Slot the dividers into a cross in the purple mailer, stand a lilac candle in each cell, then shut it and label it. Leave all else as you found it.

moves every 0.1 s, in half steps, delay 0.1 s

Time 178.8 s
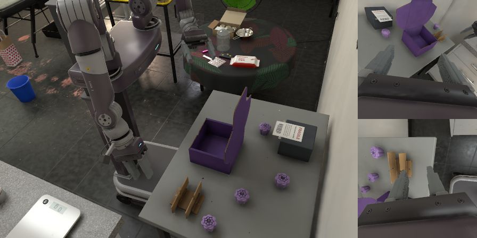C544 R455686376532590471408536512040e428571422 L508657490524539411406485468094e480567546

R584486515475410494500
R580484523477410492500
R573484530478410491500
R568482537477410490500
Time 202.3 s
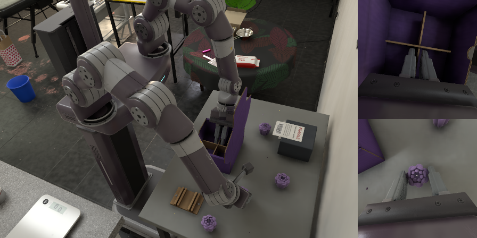C544 R529706368538582543575500433045e472604370 L518709423481590460410501544014e511592460

R456446511496532521500 L498458501
R441444514493546528500 L496442501
R433444518490558530500 L497432502500498500500
R431442522488564527500 L503432510500496500500
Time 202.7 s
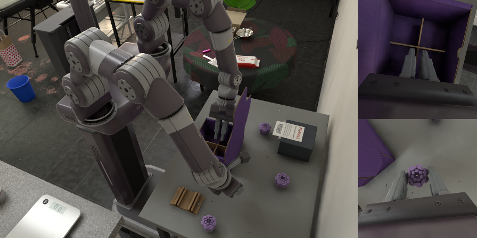C544 R521694370535588531557507418045e467587376 L518700423481590460410501544014e509584461

R435438526488566521500 L514438522498494501500
R447436532488568514500 L533452540497488502500
R462440539489566508500 L550466560497482502500
R481450552490562500500 L564478575496478501500
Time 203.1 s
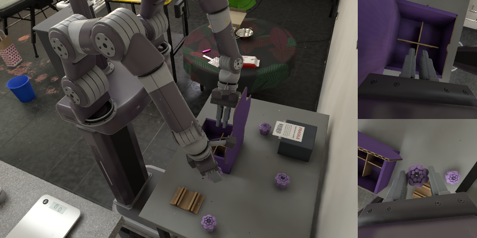C544 R507682374530595507511504401045e459567388 L521687427483589457408501539014e507573468

R496464565488554491500 L571486582496476501540
R513488578488542487500 L575488586496474501540
R527510582490530483500e515518566 L575488586496474501540
R536528585492520479500 L577488582496472501525
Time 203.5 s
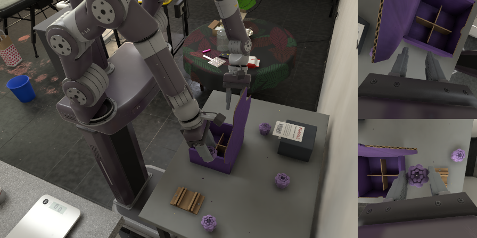C544 R506674387533593485471495404045e457558402 L536683445490587452403501522052e512571481

R541536584495514474500 L574492572496472501500
R535530574498510474500 L571502544496470498500
R529524558500506477500 L566514511496470498500
R518514537501504484500 L558526467494470499500
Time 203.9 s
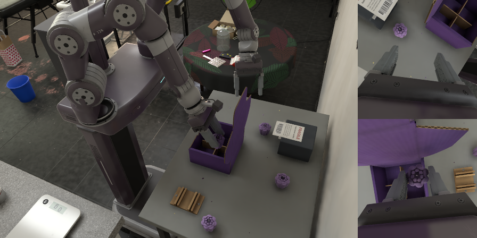C544 R514681404545586475458496409045e460568416 L552682459500585447400501502077e517573492

R509506518501502492500 L548534434494472499500
R502502506502500496500 L534538419497474500500
R500498500 L526534421497476500500
L516526438496482498500
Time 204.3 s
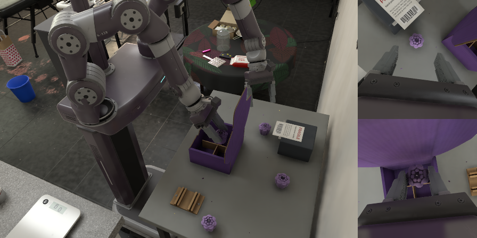C544 R517683409551582474456500410045e461572419 L563689449510583446402500482077e521581486

L510516460496490498500
L506508481
L500502493500498500500
hold
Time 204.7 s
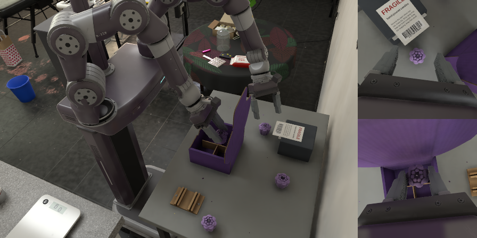C544 R517683409552582475456500410045e461572419 L566693440515582445404500473077e522586480

hold
hold
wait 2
R498498497 L498498497
hold
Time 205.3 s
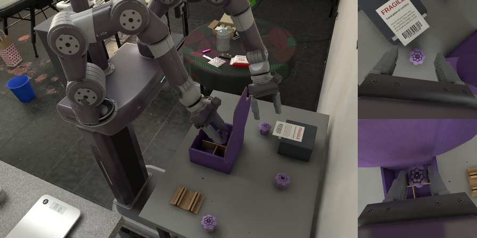C544 R517683409551582475456500410045e461572419 L566693439515582445404500473077e522586480

hold
hold
R500504497 L496504498
R504512495 L494508499499500498500
R507522492 L494516499499498498500
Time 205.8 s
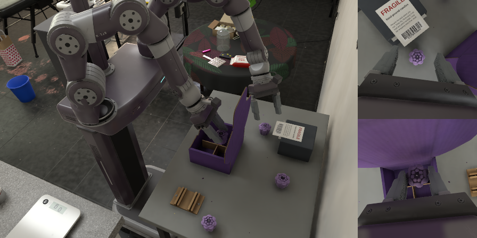C544 R517684409551582475456500410045e461572419 L566694439515582445404500473077e522587480

R510532490500498500500 L495520496499498498484e509514496
R510544490 L495526496
R507552492 L495530496
R500556497 L495530496
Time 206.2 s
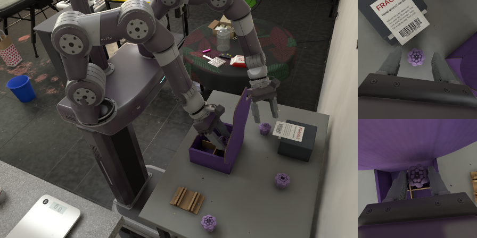C544 R519691407551582475457500410045e465579418 L565698438516582445404500472061e524590479

R497556500 L496526498
R496550501 L497522500
R496542501 L497522500
R496534501 L499520498
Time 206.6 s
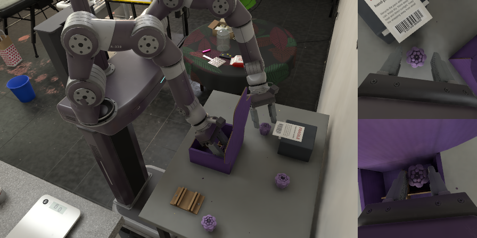C544 R520703406551582475457500410045e469590418 L564705438516582445404500472061e525596478

R497526500 L499516498
R497516500 L499510498
R497510500 L497506500
hold
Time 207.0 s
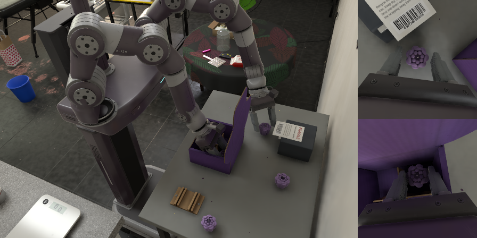C544 R520709406552582475457500410046e471595418 L565709438516582445404500472061e526599478

hold
L499498498500498500491
hold
hold
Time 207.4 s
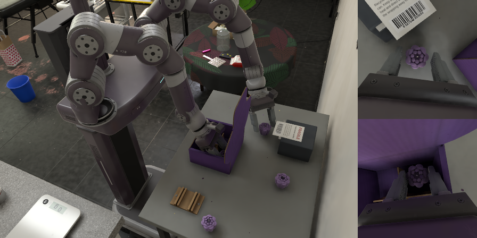C544 R520709406552582475457500410045e471595418 L565709438517582445404500471060e526600478

hold
L500498500502500499491
hold
hold
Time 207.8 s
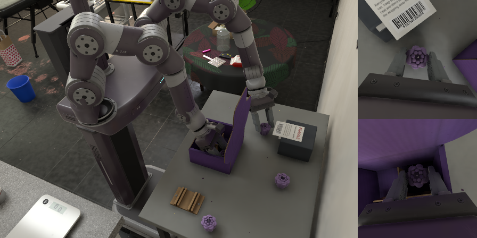C544 R520709406552582475457500410045e471595418 L565709438517582445404500471045e526600478

hold
hold
hold
hold
R497506500501500502504 L498490504
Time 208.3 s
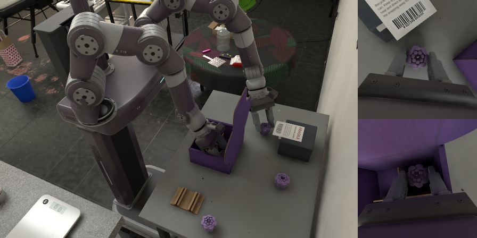C544 R520709406552582475457500410045e471595418 L565709438517582445404501471045e526600478

L496480508
R497494500 L499462516500498500500
R496482501 L504446525501492502500
R496466501 L512436533505476504500
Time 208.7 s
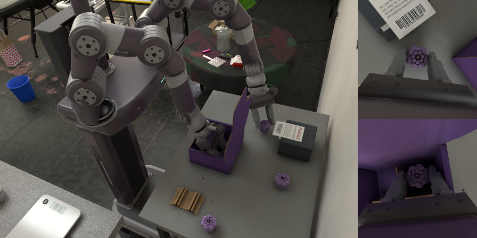C544 R520710406551582475457500410049e471596418 L565705439517582445404501471045e525596479

R498448501 L522436539509458506500
R496432501 L510442540513444510500
R494422499 L484452539516434515500
R482424483501502504500 L446460538519432518500
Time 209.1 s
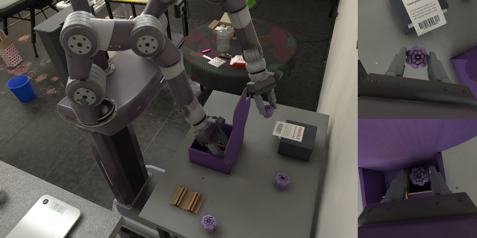C544 R519700407552582475457500410049e467587418 L568692447527586456416499446045e520582481

R470434463502506509500 L412466533518438521500
R454446435501510512500 L394464529518448517500
R441456414502514513500 L392462523518456511500
R434460402504518512500 L397464502515470504500
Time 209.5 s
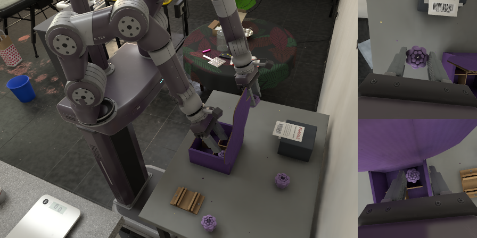C544 R514685399547585475454499411049e460572413 L553684455530593480448498414045e507568478

R433464398506518511500 L405470476512482496500
R446468395504518509500 L420484450506494488500
R468474397503516508528 L433500430502502483500e426524488
R506486405504508505500 L448514421496506481500
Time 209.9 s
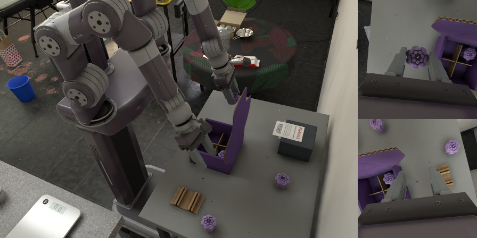C544 R502678379537589474444499417049e452564402 L533678450535593493462507408045e486564476

R546498415501500502500 L461522422488508481500e460544487
R577508430500490500500 L469526426482508483500
R596516445499482498500 L471526432479506486500e481540484
R604524469500474497500 L476520445482506489500e488534484
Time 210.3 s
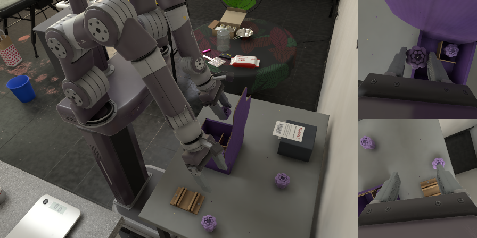C544 R510677361535590476444500417077e458565391 L524682434547587485459507409045e476574473

R608528494502468499500 L482514459485504494500e488526494
R605534524500462500500 L489506478490502497500e492518499
R603536548500458500500e534532502 L492500493e499502496
R602540563500456500500e555568514
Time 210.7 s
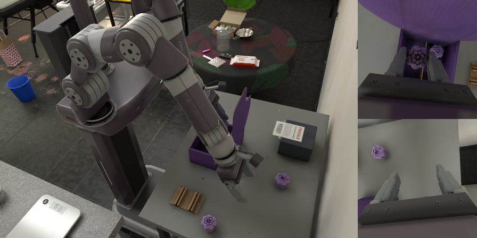C544 R532683359540591486463501407077e473574385 L521685424552582476457501410045e474579471

R599540566500458500500e556570518
R594540565499460498500e550568517
R583534560498462497500
R561526544499472496500
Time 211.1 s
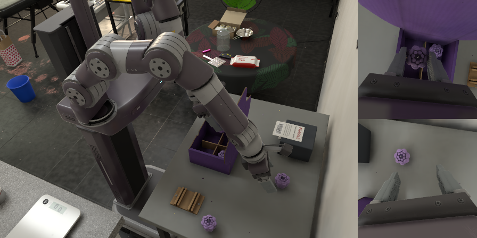C544 R552693372541591498493501400077e485588388 L521686425552582475457500410045e474579470

R539516528499482496500 L498498501
R518506517
hold
hold
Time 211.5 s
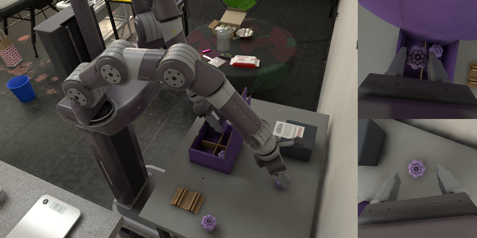C544 R561697379542590504508500400077e489596390 L521686424552582475457500410045e474579470

R500498500
hold
hold
hold
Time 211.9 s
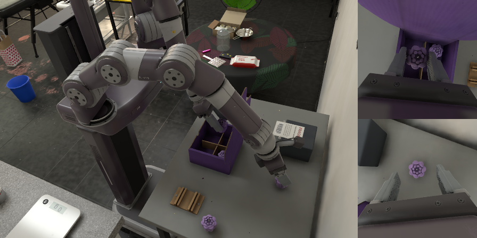C544 R562697379543590504508500400077e489596390 L521686424552582475457500410045e474579470

hold
L500498503
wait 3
R498500501 L504500499
R501502502 L512502496
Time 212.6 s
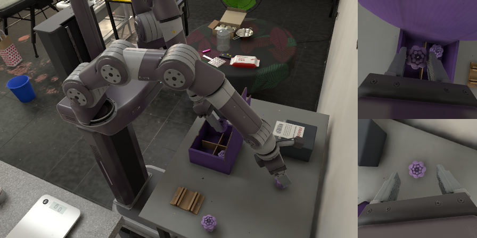C544 R562697379543590504508500400077e489596390 L521686425552582475457500410045e474579470

R501504502 L521506492e517508482
R502508503 L528512487500502497500e524510475
R504512502 L528522487e527518470
R505514504499500498484 L522534489e526526471
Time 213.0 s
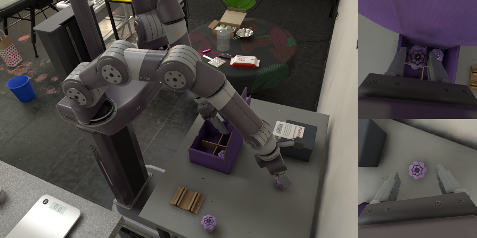C544 R562698379543590504508500400077e490597390 L526687423552582475457500410045e478580467

R504514505e503510500 L512544496e521536474
R502514503 L503550500e519540476
R502514503e506510498 L498544501e515534476
R502516503 L497534502e513526480
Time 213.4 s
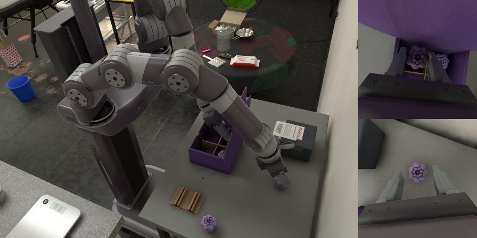C544 R564702379543590503508500400061e491600391 L529697421552582475456501410045e483587461

R501516502 L498518504e510512487
R498518501 L499508506
R498514501 L499504506
R498514501 L499504506
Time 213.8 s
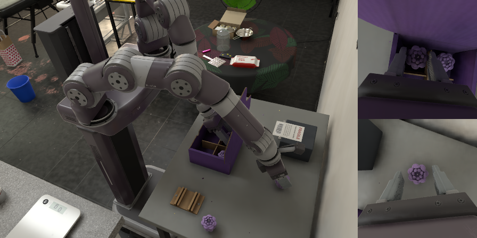C544 R564706379543590503508500400061e493603391 L529702422552582475456501410045e485591458

R498512501 L500508503
R498510501 L498516501
R498508501 L498520501e509518488
R498506501 L498518501e511514484
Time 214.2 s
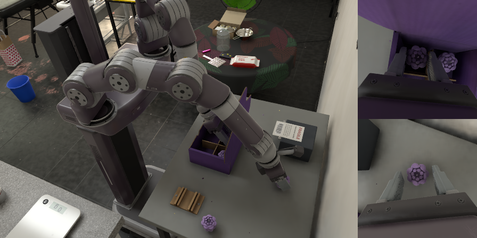C544 R564709380543590503508500400061e493606390 L529704422552582475456501410045e485593458

R498504501 L498512501
R498502501 L498508501
hold
hold
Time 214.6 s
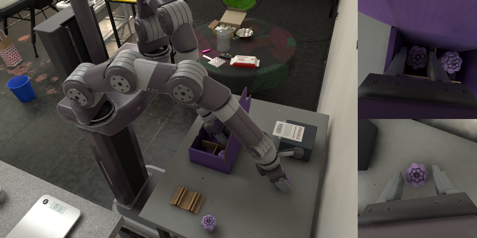C544 R564710380543590503508500400061e493607390 L530708422552582475456501410045e486595456

R498498501500500500491 L498498501
hold
hold
hold
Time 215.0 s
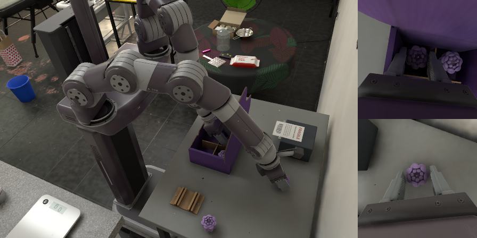C544 R564710380543590503508500400052e493607390 L530708422552582475456501410045e486596456

R497498502500500500491
hold
hold
hold
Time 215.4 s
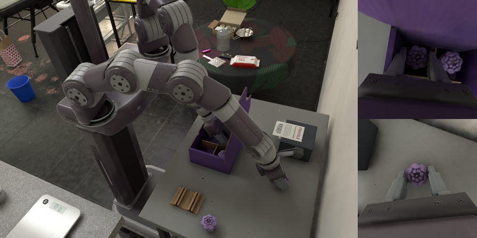C544 R564710380543590503508500400045e493607390 L530708422552582475456501410045e486596456

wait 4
R498488501 L498498501500500500503
R498478501
R493462498502502499500 L498492501
R481450492503508500500 L498484501
R462448476502516503500 L498468501
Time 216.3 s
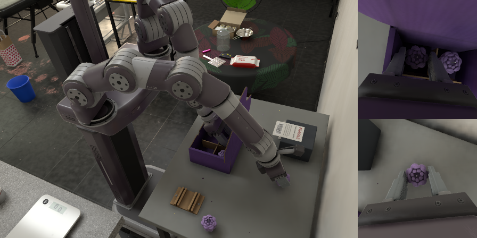C544 R564706379544590504507500400045e492604390 L530708422552582475456501410048e486595456

R443450460502526503500 L496452501
R425454446505538504500 L494434499
R410458437507546502500 L494424502500498503500
R404462432506552501500 L494420515496490508500
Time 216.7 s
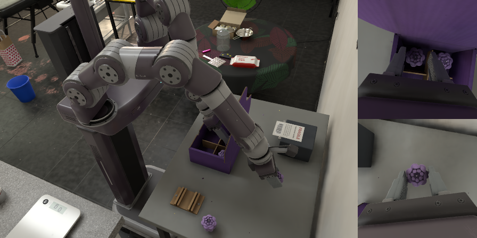C544 R553696372542591498488503401045e487590388 L529698422552581475456500410048e484587458

R401460432504556499500 L496416528491482514500
R399460446505560496500 L498416547484470525500
R395460464506560495500 L498416564478460534500
R392464493508556497500 L500418573476454538500
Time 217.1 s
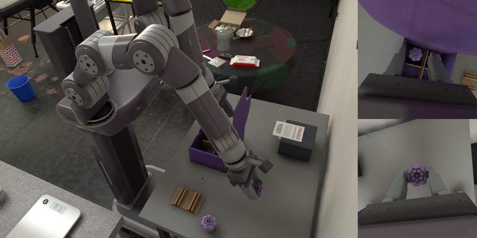C544 R534687358540590485451508413045e475577384 L528680427546585475469489406048e481570469

R393468520507548500500 L502420573473452538491
R399476546505536504500 L510426560475454536500
R411484564504524505500 L515434544476456535500
R431496582500508507500e478468547 L525444524479460536500e519462508
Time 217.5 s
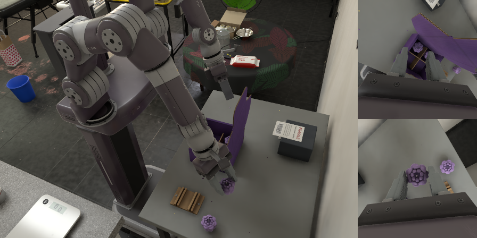C544 R512680361535591476424512436045e462567390 L529663442532590470506467406039e480554482

R455504596497490510500 L535452506480464537500
R480510610494476509500 L547452492481466542500
R499516618492466509500 L559452478479466548500
R510516623492460506500 L570448473479464556500
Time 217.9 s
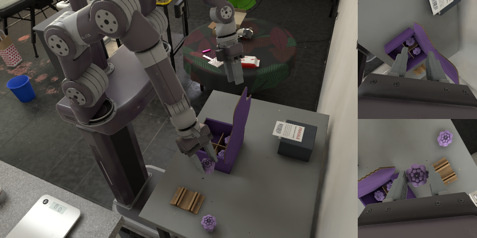C544 R502680380531592475427506432045e459563401 L536652444515591462541459418039e486547485

R517514622494460502500 L576444471480462560500
R518512614496466498500 L579440468480464563500
R515510596496472495500 L579438468480468560500
R513504570499480496500 L577438470482472553500
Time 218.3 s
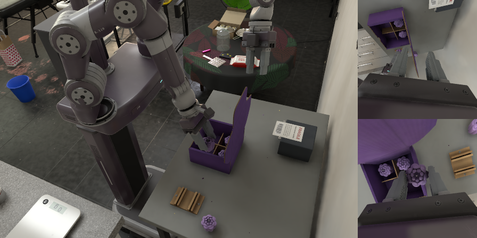C544 R505683404535591478447500415045e462565415 L552640438488586450575475439039e503553484

R507502542500488497500 L571442472485478546500
R503500520500494497500 L552456476490486533500
L531472482493492520500
R497496500502498499500 L513484488
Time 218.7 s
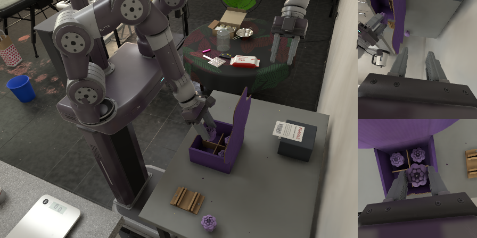C544 R507684414540590480456500410045e462567421 L567629434470573439589498454039e520566483

hold
hold
R497500500
hold
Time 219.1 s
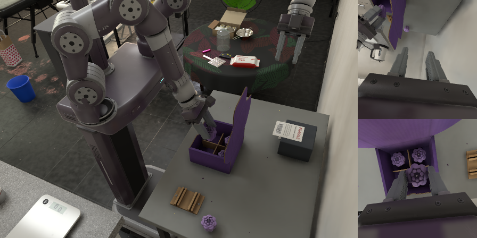C544 R507684414540590481457501410045e461566420 L569627432468571437589501455039e522569483

hold
L499498498
R497500500 L498498497
L498498497
